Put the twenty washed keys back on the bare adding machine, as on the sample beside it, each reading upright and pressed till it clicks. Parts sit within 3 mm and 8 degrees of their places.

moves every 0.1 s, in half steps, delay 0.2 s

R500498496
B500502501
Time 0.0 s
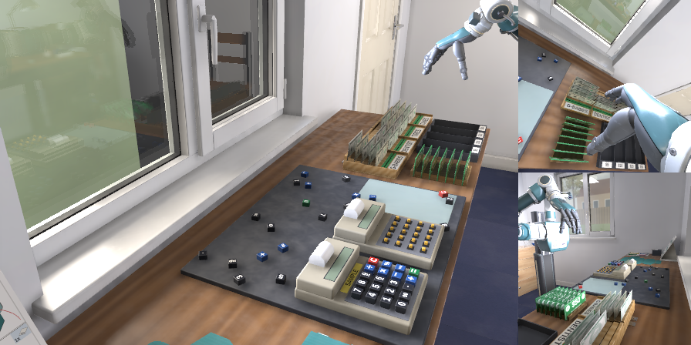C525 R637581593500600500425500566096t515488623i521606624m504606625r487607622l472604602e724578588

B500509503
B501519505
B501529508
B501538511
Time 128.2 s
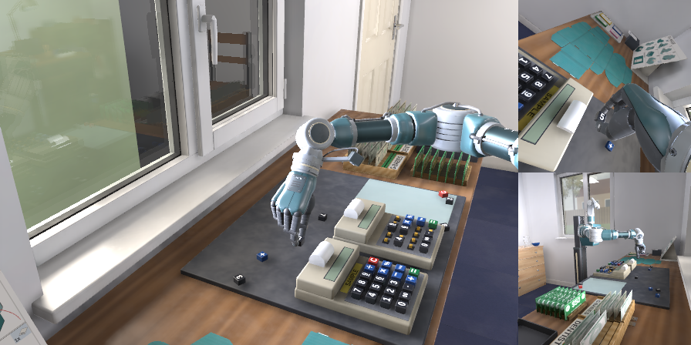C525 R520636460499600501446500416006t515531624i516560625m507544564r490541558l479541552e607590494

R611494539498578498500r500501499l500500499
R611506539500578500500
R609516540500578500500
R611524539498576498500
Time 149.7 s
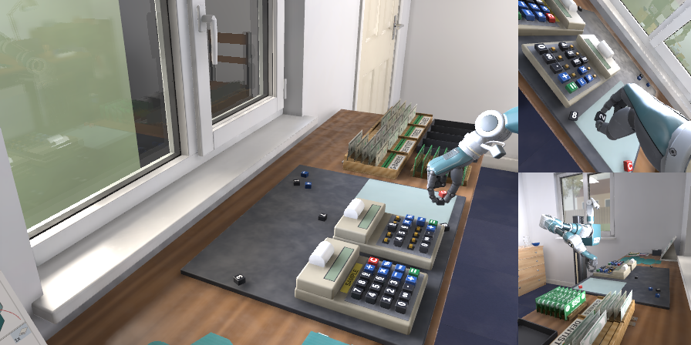C525 R614647516500600500402500522007t515531624i516561625m507545563r490542556l478542551e696559468

R482496477500534502500e448424506
R482498479500526502500e454446508
R486500481498522500500e474474506
R488498481498520500500e504506502
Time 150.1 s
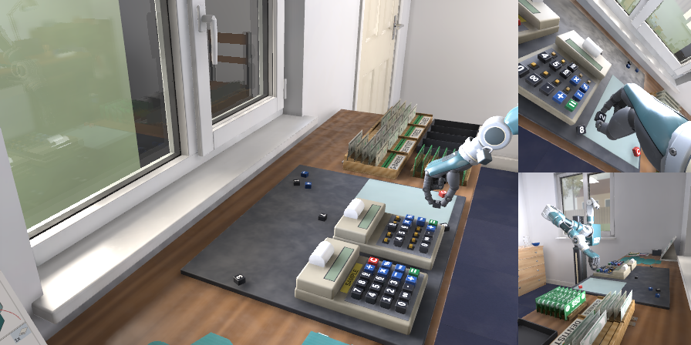C525 R611646512500600500411500545007t515531624i516561625m507545563r490542556l478542551e688546469

R489498483500522502500e528534498
R489498485502522502500e536546497
R487498483500526500500
R480500469500544498500
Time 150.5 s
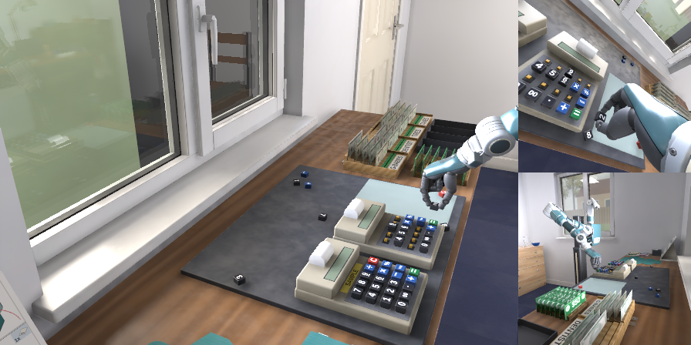C525 R608645508499600500419499559007t515531624i516561625m507545563r490542556l478542551e690548469

R469498458500562498500
R462496453502572500500
R462496453500574500500
R464498451500574500500
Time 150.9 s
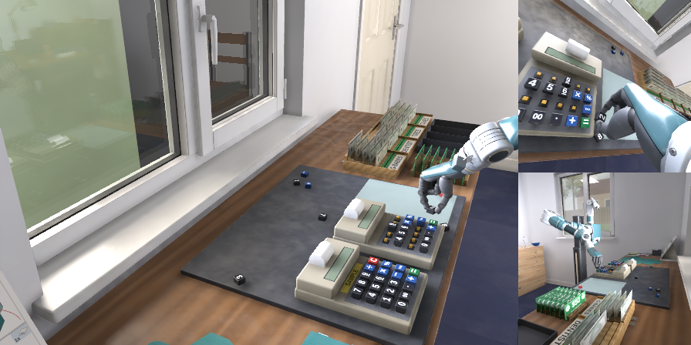C525 R604645503500600500438500579007t515531624i516561625m507545563r490542556l478542551e693558471

R464500451500572498500
R464502449500572498500
R466504452500568498500
R477504464500550498500
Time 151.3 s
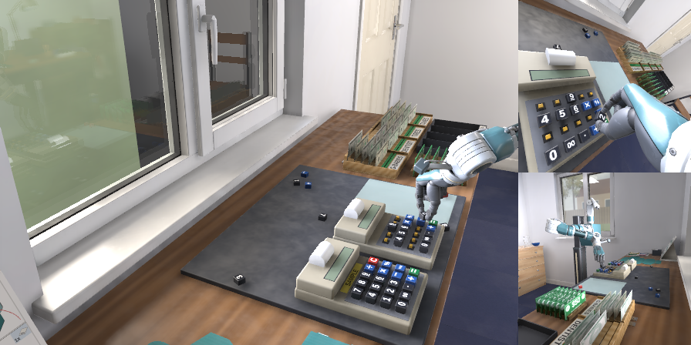C525 R597644494499600500485500599007t515531624i516561625m507545563r490542556l478542551e680575485

R488504477498530498500
R495504484498520498500
R493504485498516498500
R489504485498516498500e467500511
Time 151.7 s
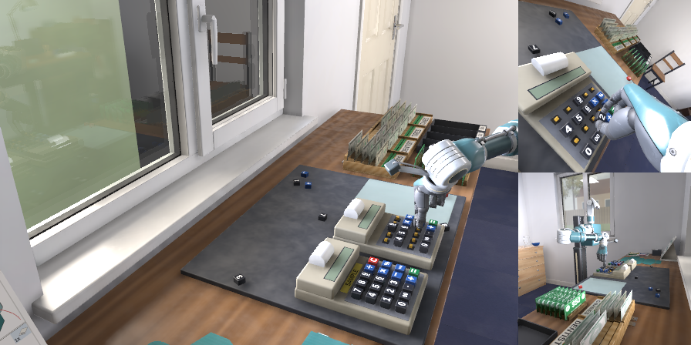C525 R592645487499600501521500598007t515531624i516561625m507545563r490542556l478542551e663591494

R491504485500516500500e465478511
R491504485500520500500e463466513
R490506481500524500500e453468512
R491506485500522500500e461476509
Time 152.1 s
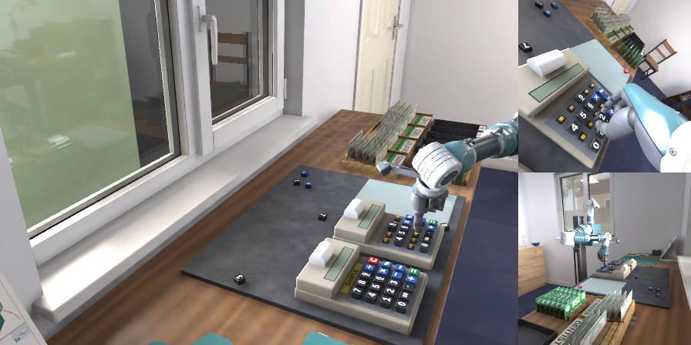C525 R590646484500600500533500594007t515531624i516561625m507545563r490542556l478542551e655592496

R495508490500514498500e474488504
R500506494500506500500e492496501
R502502496500502500500e498502498
hold
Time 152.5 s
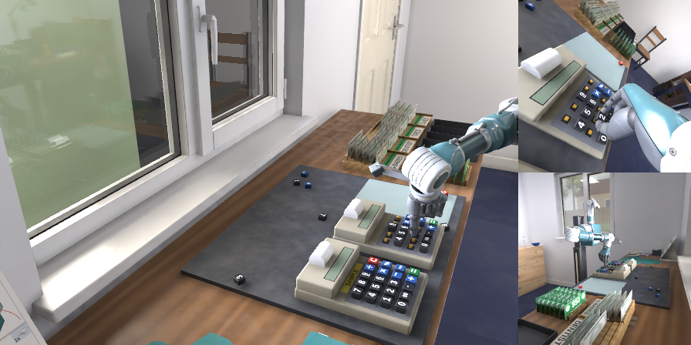C525 R588648482500600500546500589007t515531624i516561625m507545563r490542556l478542551e647587498

hold
hold
hold
hold
hold
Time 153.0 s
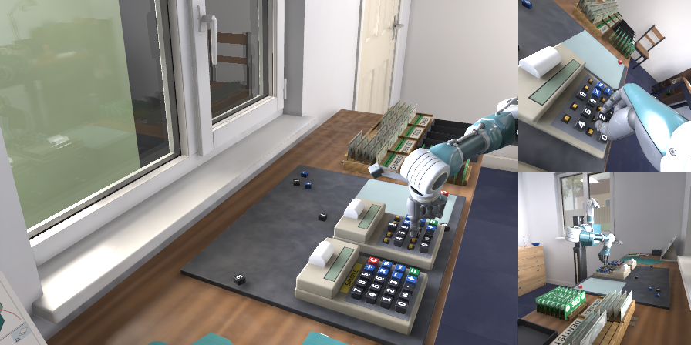C525 R588648482500600500547500588007t515531624i516561625m507545563r490542556l478542551e647588498

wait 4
R500504498500502502500
R500508498500504502500
R502512498
R502514498
R502512498
R500506496
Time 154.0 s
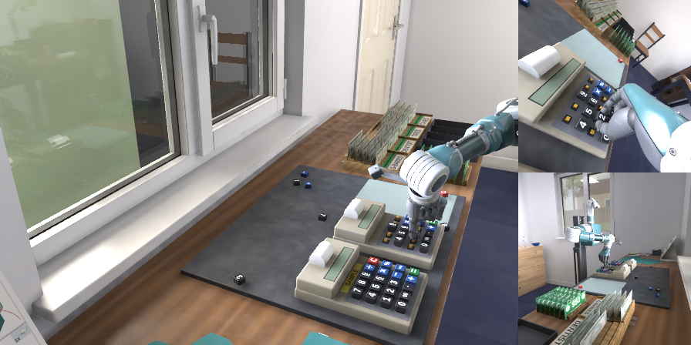C525 R588649482499600500548500588007t515531624i516561625m507545563r490542556l478542551e647588498

hold
R500500498
hold
hold
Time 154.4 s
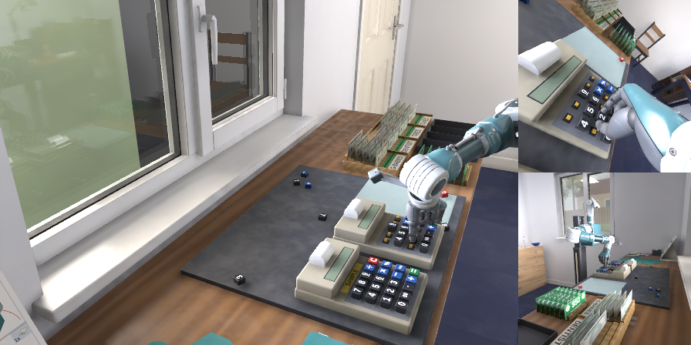C525 R588651482499600500548500588007t515531624i516561625m507545563r490542556l478542551e646589498

hold
Rt501507498i501494498
Rt501500500i500499500
Rt500499500i500501500
Rt500498500i500501500
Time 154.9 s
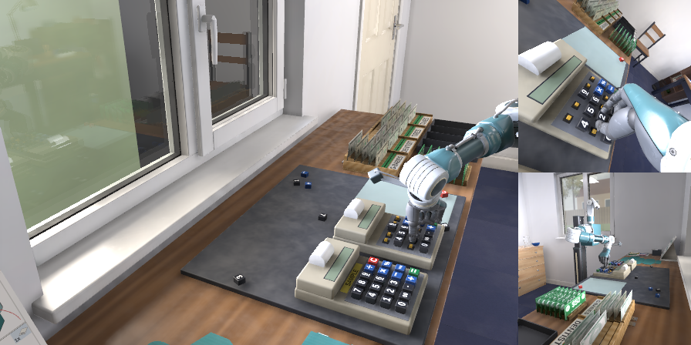C525 R588651482499600500548500588007t515531624i516561625m507545563r490542556l478542551e646589498

Rt500498500i500502500
Rt500498500i500503500
Rt500496500i500506500m500500503r500500503l500498503
Rm500498507r500499504l500499503
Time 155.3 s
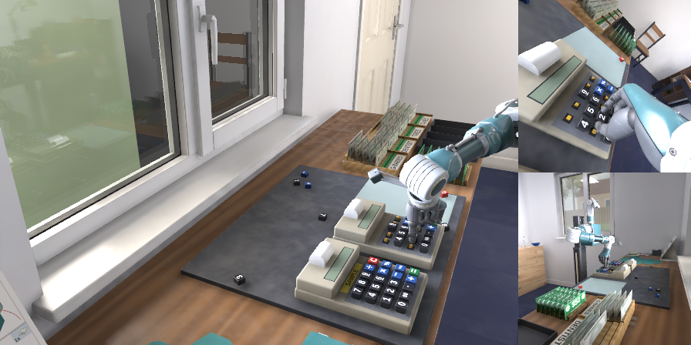C525 R588651482499600500548500588011t515528624i516564626m507545563r490542556l478542551e646589498

Rm499499509r500498508l501498506
Ri499501500l501499503
R500492496m499501504l500500502
R500482496m500500502r500500502l500500502
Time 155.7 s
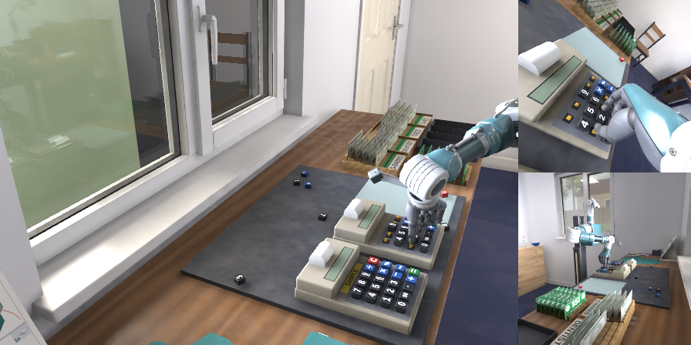C525 R588651482499600500548500588016t515525624i516569626m506543571r490540562l478540555e646589498

R504472504500498500500m500500502r500500502
R514468519500494500500
R529470542500486500500l500500501
R545476569500478500500l500500501
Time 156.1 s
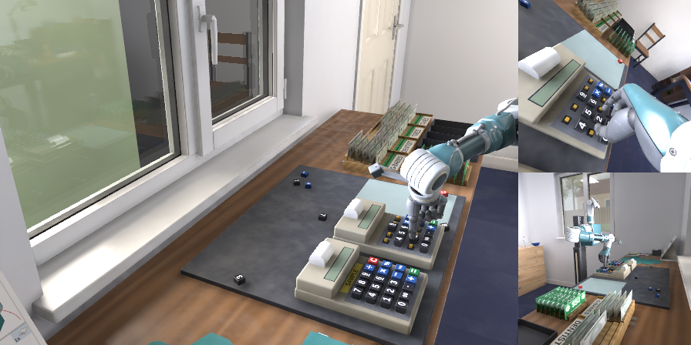C525 R589647482499600500547500588017t515524624i515569626m506543574r490540566l478540558e647588498

R561486592500470500500
R568494605502466500500l501499501
R573502611502464500500
R573508613502464500500e609488429
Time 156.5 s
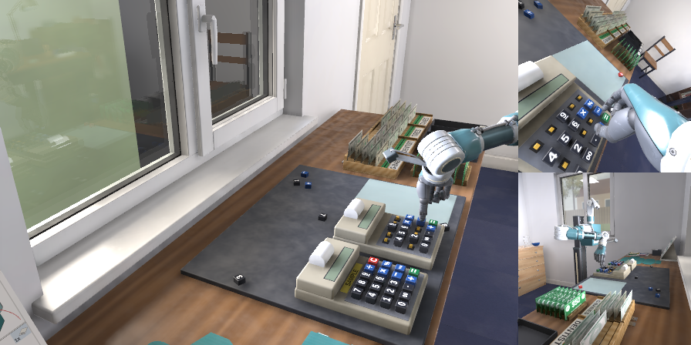C525 R598644498499600499532501595017t515524624i515569626m506543574r490540566l478540559e667584492

R573512613502462500500e591492431
R571516613502462502500e568496441
R571520613502464502500
R571524613502464502500
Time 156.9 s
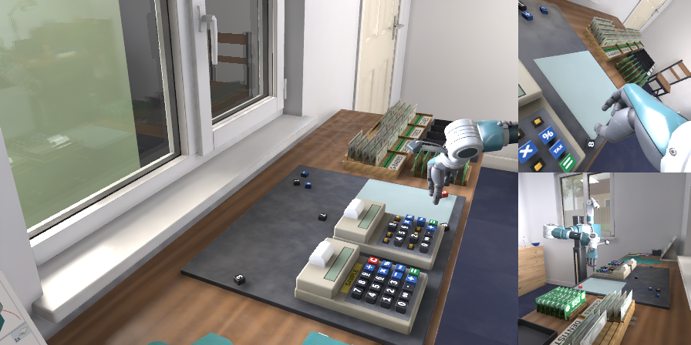C525 R615646524500600499503501600017t515524624i515569626m506543574r490540566l479539559e693582476

R566526605502466500500
R559528592502470500500
R544528571502476500500e494504506
R530528546500484502500
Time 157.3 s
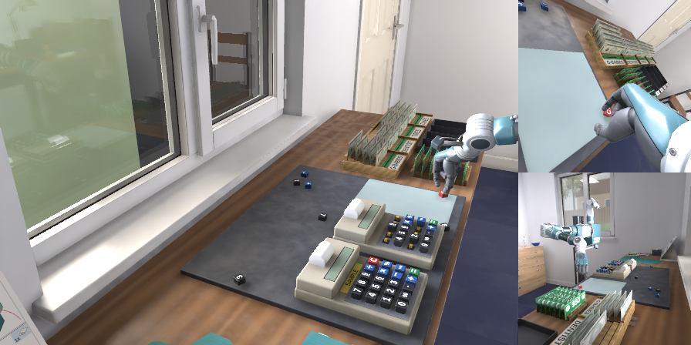C525 R627651544500600500482500598017t515524624i515569626m506543574r490540566l479539559e697580472

R514518525500492502500
R505508508
R498502500502500500500
hold
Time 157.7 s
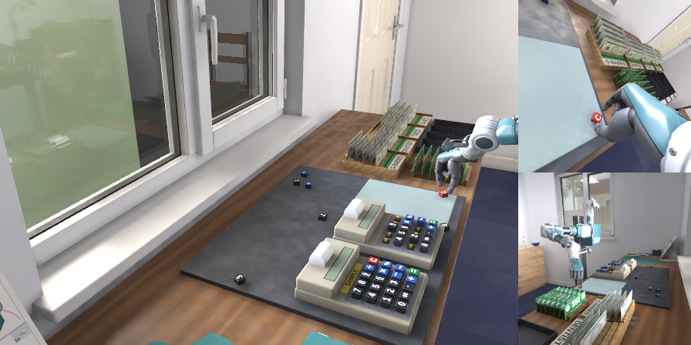C525 R633655553499600500472500596017t515524624i515569626m506543574r490540566l479539559e696580473

hold
hold
R500504498
R498510498500502500500
R498516498
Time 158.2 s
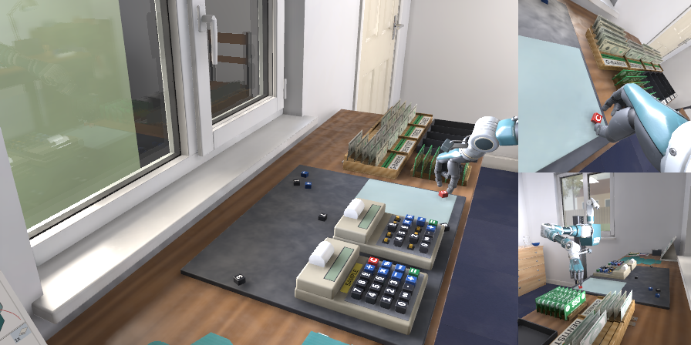C525 R633656553499600500472500596017t515524624i515569626m506543574r490540566l479539559e696580473

R500518496
R500514496
R500508498
hold
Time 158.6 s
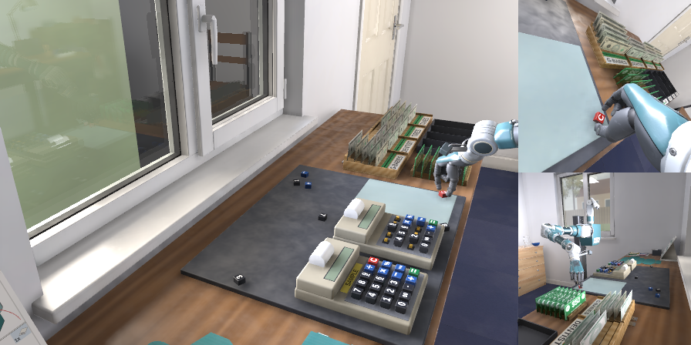C525 R632659553499600500473500596017t515524624i515569626m506543574r490540566l479539559e695580474

R500500498
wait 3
Rt500505500i500494500
hold
Rt500505500i501494500
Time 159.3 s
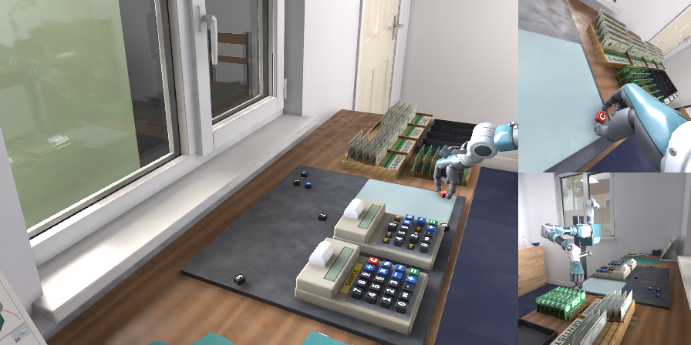C525 R632660553499600500473500596017t515525624i515569626m506543574r490540566l479539559e695580474

Rt500504500i501494500
Rt500504500i501494500
Rt500500499i500498499
Rt500506498i500493497m500500499r500500499l500500499
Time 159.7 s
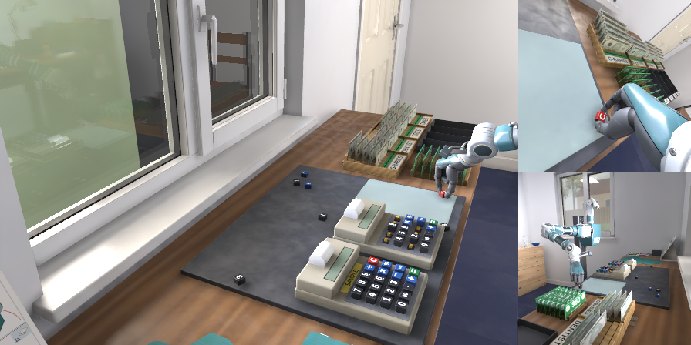C525 R632660553499600500473500596008t515530624i516563626m506543574r490540566l479539559e695580474

Rt501512497i501489496m500500497r500500497l500500498
Rt501515496i502487496l501500497
Rm500500497r500500497
R498496498t501514496i502486496m500500497r500500497l501500497
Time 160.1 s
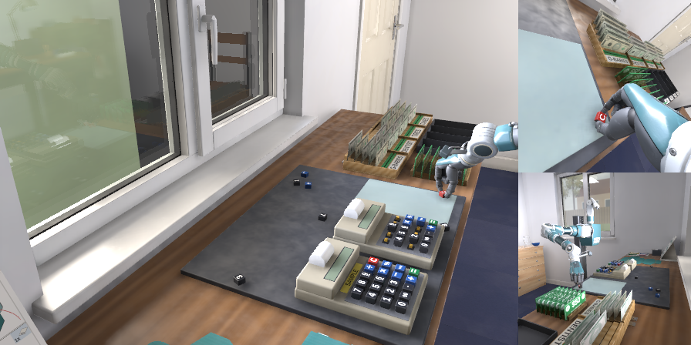C525 R633660553499600500473500596007t515530624i516561625m506544572r491540564l479539558e695580474

R498490498m500500497
R493482492500504498500m500500497r500500497l500500498
R484474481500508498500m500500497r499500497l500500498
R467468464500516500500
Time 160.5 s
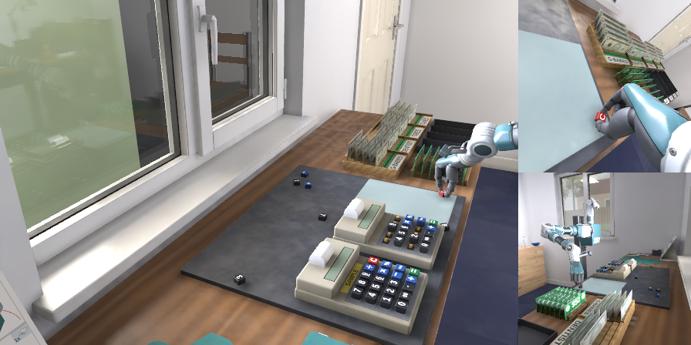C525 R632659553500600500473500596006t515531624i515560626m506544569r491540561l480539555e695580474

R448466448500524500500m500500497r500501498l500501498
R429468433500532500500
R418472422500536500500m500500497r500501498
R413474418500538500500
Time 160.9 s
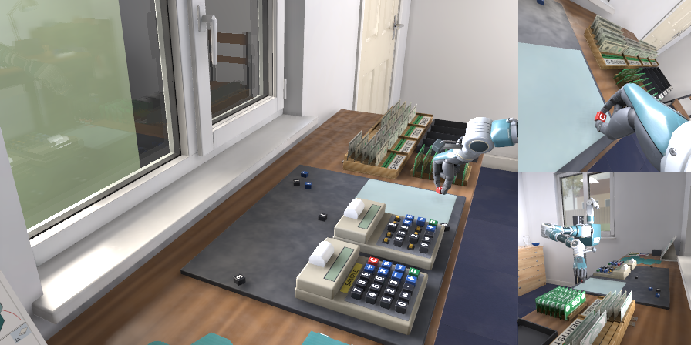C525 R625653545500600500486500599006t515531624i515560626m506544566r490540558l479540552e694580475

R413478416500540500500m500501498r499501499l500501499
R413480416500540500500
R413484414498540498500
R415490418498538498500r500502499l500501500
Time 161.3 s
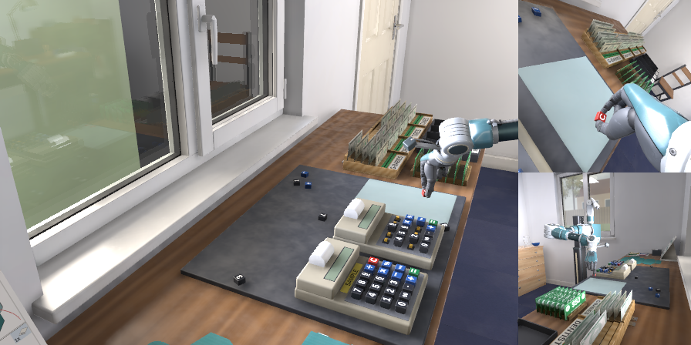C525 R609648531499600501510499599007t515531624i515560626m506544563r490541557l479540552e686582482

R422496426498534498500
R439502439500528500500
R454506451500522500500e428506524
R471508466500516500500e453500516
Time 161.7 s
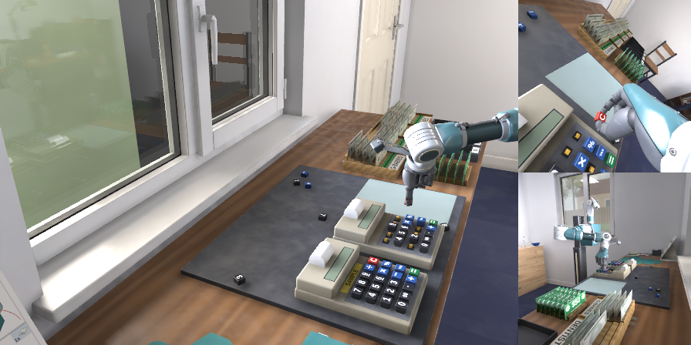C525 R593646515500600500536500593007t515531624i515560626m506545563r490543556l478542551e666585493

R484508481498508500500
R495508492
hold
hold
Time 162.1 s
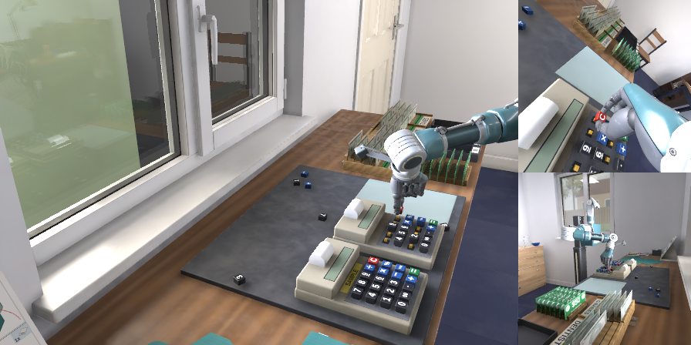C525 R585647508500600501547499588007t515531624i515560626m506545563r490543556l478542551e654586497

hold
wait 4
R502502498502504502500
R502508498502508502500
R502512498502506502500
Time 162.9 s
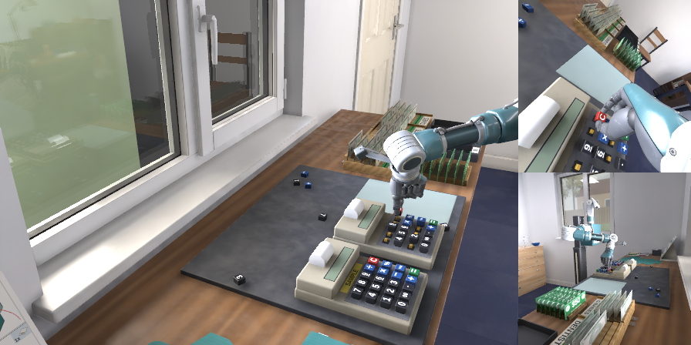C525 R585648508500600500547500588007t515531624i515560626m506545563r490543556l478542551e654586497

R502512498
R502508498
R500506498
hold
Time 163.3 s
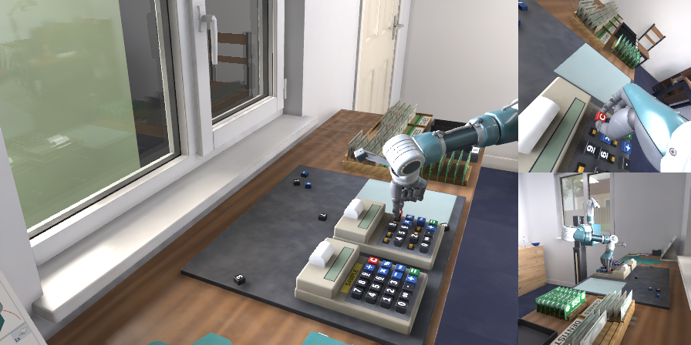C525 R586650508499600501550500587007t515531624i515560626m506545563r490543556l478542551e654586497

R500500498
hold
hold
hold
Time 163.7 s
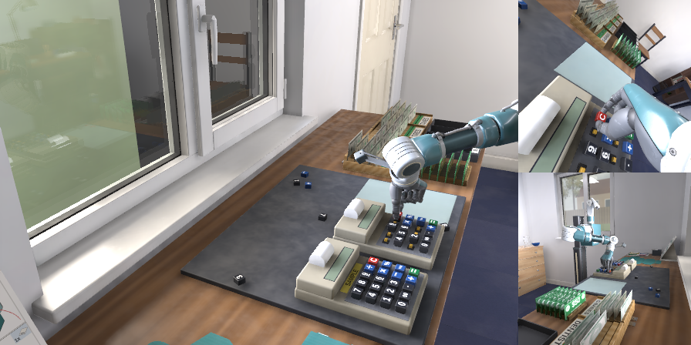C525 R586651508499600501550500587007t515531624i515560626m506545563r490543556l478542551e654587497

Rt501507498i501493498
Rt501500500i500499500
Rt500499500i500501500
Rt500499500i500502500
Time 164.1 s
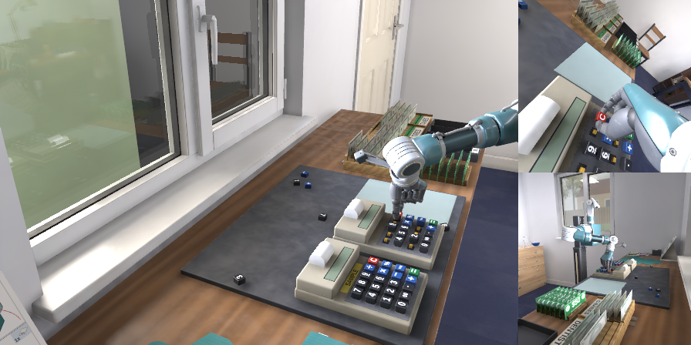C525 R586651508499600501550500587007t515531624i515561626m506545563r490543556l478542551e654587497

Rt500498500i500502500
Rt500497500i500502500
Rt500494500i500507500m500499504r500500503l501498502
Rt500496500r500499504l501497503
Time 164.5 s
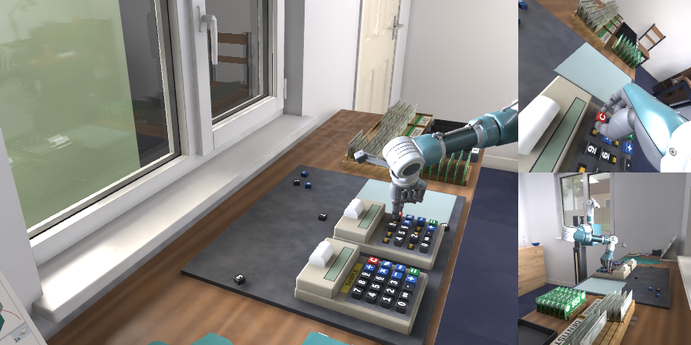C525 R586651508499600501550500587011t515528624i515563626m506545563r490543556l478542551e654587497

Rt500499500i500504499m500499508r500497505l500498505
Rm500500506r500498505l500499504
R500492498m500500503r500500504
R500482498m500500502r500501503l501500502
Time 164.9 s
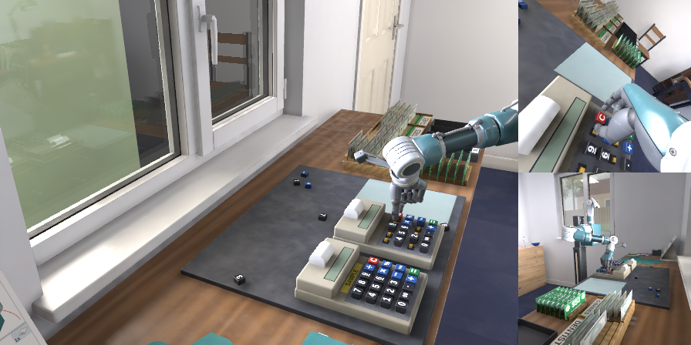C525 R586651508499600501550500587018t515524624i515569626m506544567r490541560l479539554e654587497

R498470498m500500502r500500502
R494460498r500500502l500500502
R476452506m500500502
R449446514500498500500r500499501
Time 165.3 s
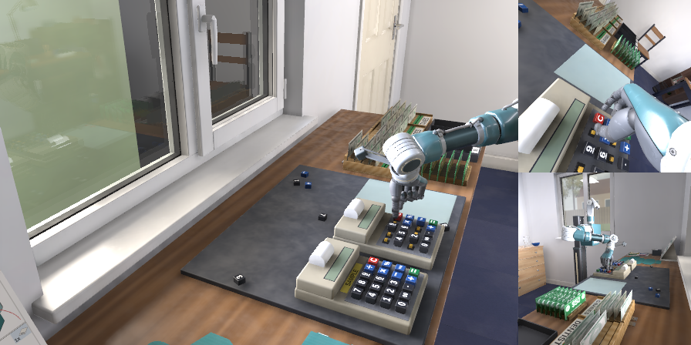C525 R585648508499600501550500587017t515525624i515569625m506543572r490541564l479539558e654586497

R421452522r500499501
R402466528500496498500e411490511
R392484532e400490508
R390502533500496500500
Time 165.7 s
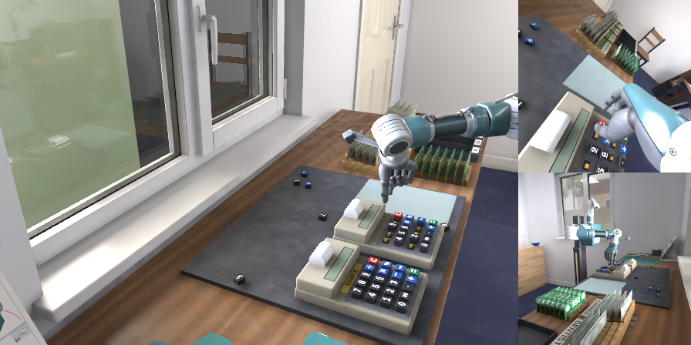C525 R576638511499600501549500587017t515525624i515569625m507543574r490540566l478539559e646585498

R394524532
R400544530500496500500
R418560524
R441572517
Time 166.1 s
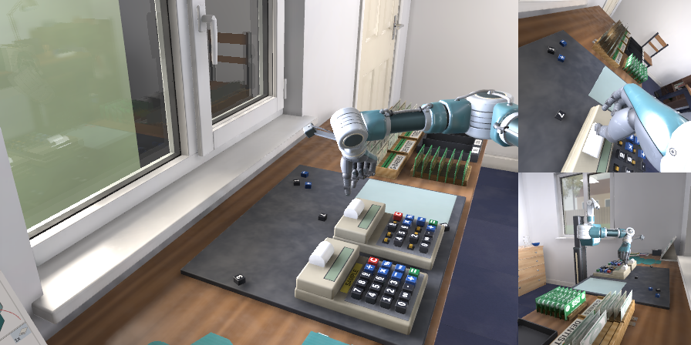C525 R554638518500600500547500588017t515525624i515569625m507543574r490540566l478539559e625584498

R467568511
R486552503e477518492
R496532498
hold
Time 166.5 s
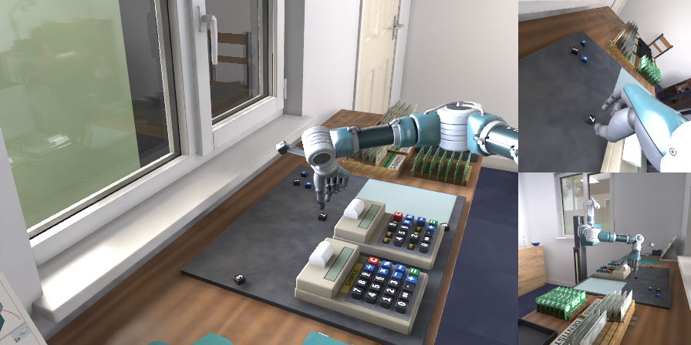C525 R540651522501600499546500589017t515525624i515569625m507543574r490540566l478539559e611590495

R502504498
hold
hold
hold
R502504498
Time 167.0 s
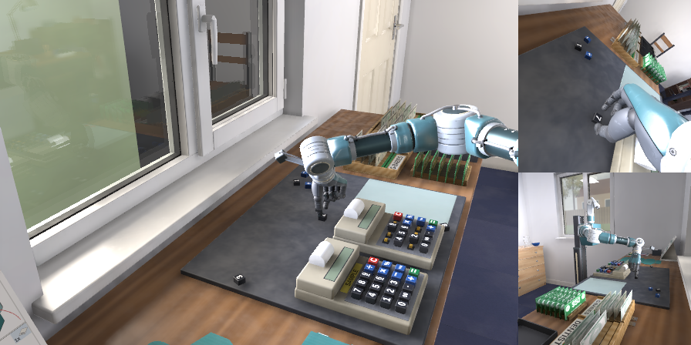C525 R539656522500600500546500589017t515525624i515569625m507543574r490540566l478539559e610591495

R502510500502498500500
R502516500
R502518498
R502514496
R500508496
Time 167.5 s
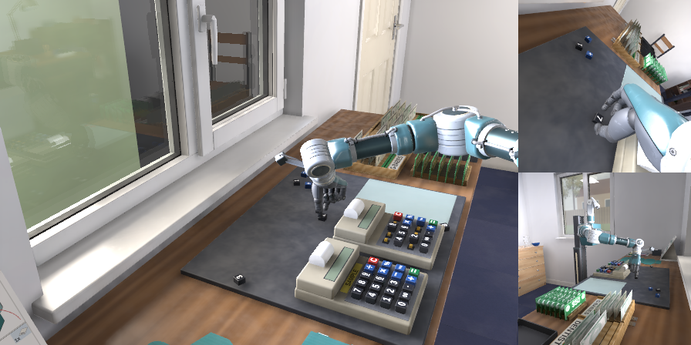C525 R540658523500600501545499589017t515525624i515569625m507543574r490540566l478539559e610592494

R500502498
hold
hold
hold
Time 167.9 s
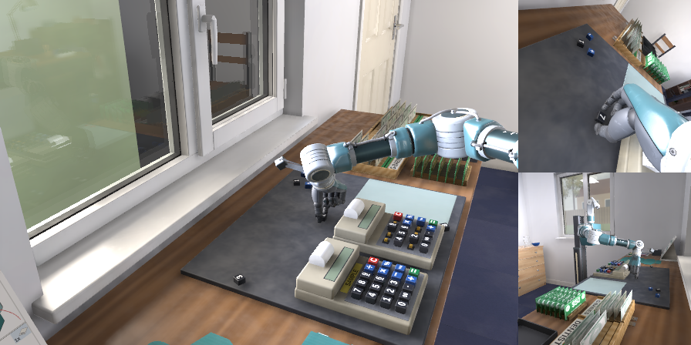C525 R539660523500600501545499589017t515525624i515569625m507543574r490540566l478539559e609593494

hold
Rt500505500i500497500
hold
Rt500505500i500497500
Rt500504500i500497500
Rt500504500i500496500
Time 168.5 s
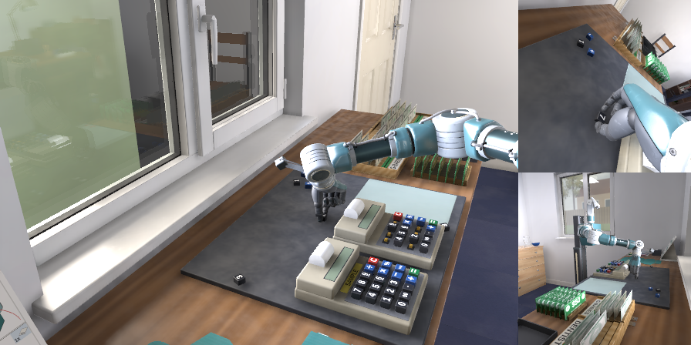C525 R539660523500600501545499589011t515529624i516567625m507543574r490540566l478539559e610593494

Rt500504500
Rt500502500i500499500
Rt500505499i500496499r500500499
Rt500510497i501491497m500500497r500500497l501501498
Rt501514495i502486496
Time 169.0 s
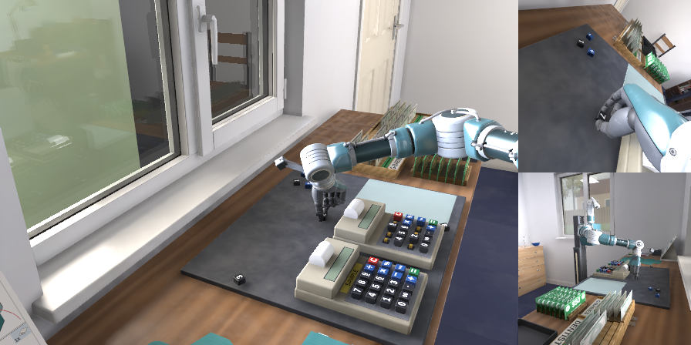C525 R539660523500600501545499589007t515532625i516565625m507543574r490540566l478539559e610593494

R500496496i502487496m500500497r500500497l501501497
R502490496i502486496m500500497r500500497
R502476496500498502500m500500497r500500497l500500498
R504460496500496502500m500500497r500500497l500500498
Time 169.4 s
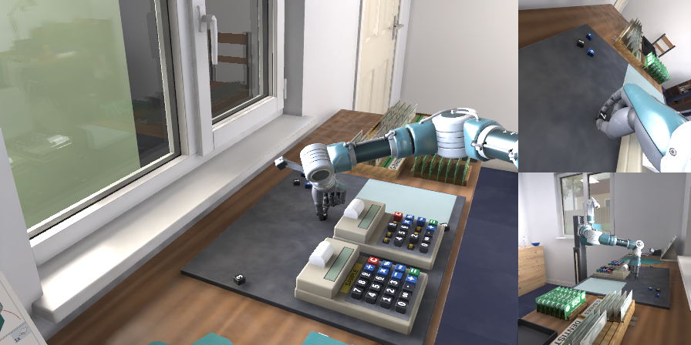C525 R539660523500600501545499589005t515534624i516564625m507544571r490540563l479540556e610593494

R507444489500482500500
R515430481500464500500i502487496m500500497r500501497l500501498
R520428474500446500500e572464518
R526440470500434500500m500500497r500501498l500501498e583466516
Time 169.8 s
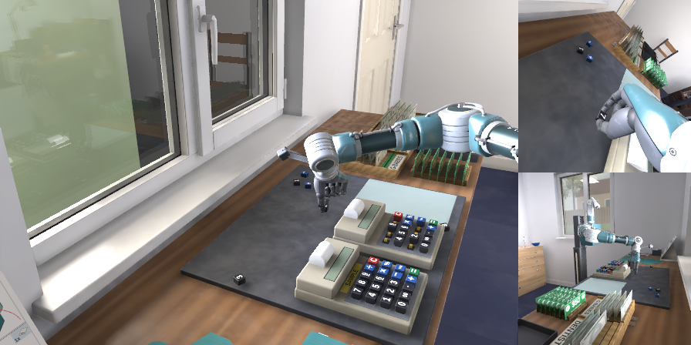C525 R541649521499600501533500594005t515534624i516563625m507544567r490540559l479540554e616589496

R527458466500430500500
R525466464500428500500m500501498r499501498l500501498
R525478464500428500500
R525482466500428500500
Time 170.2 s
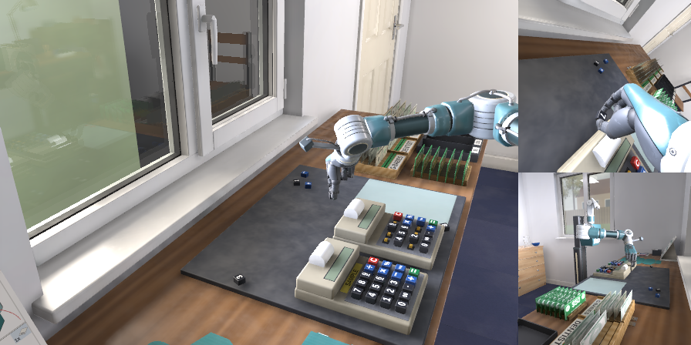C525 R545640515499600501492499600005t515534624i516563625m507544564r490541557l478541552e629584499

R527486466500428500500r500502499
R527488466500426500500
R527492464500426502500
R525494464500428502500
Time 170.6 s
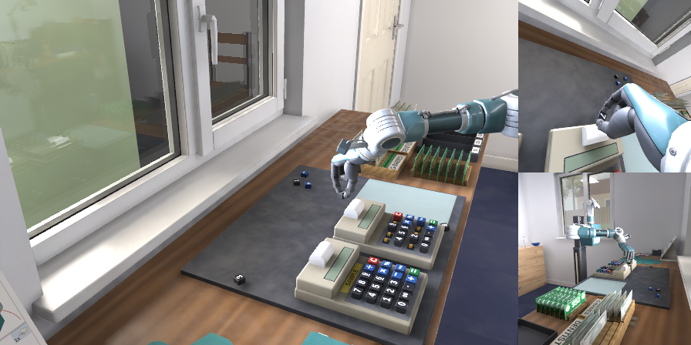C525 R551637509499600501444499583005t515534624i516563625m507545563r490543556l478542551e646583498

R525496466500428500500
R525498466500428500500
R527502466500428500500
R527504466500428500500
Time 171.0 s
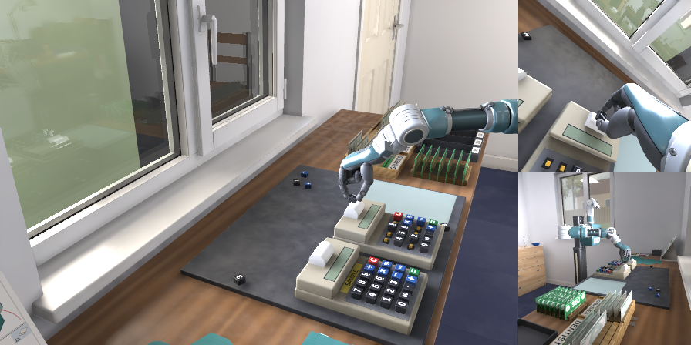C525 R556636502499600501410499544005t515534624i516563625m507545563r490543555l478542551e661584495

R527506466500426500500
R525508466500426500500
R525508466500426500500
R527510466500426500500
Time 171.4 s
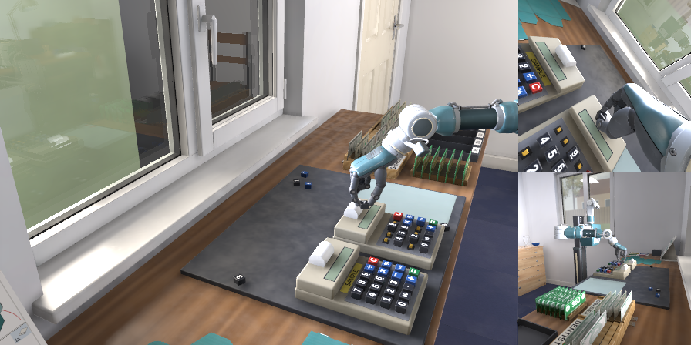C525 R561637495498600500400498494005t515534624i516563625m507545563r490543555l478542551e667584492

R527514464500426500500
R525518464500426500500
R523520466500430500500e475500512
R522522470500438500500e475498512
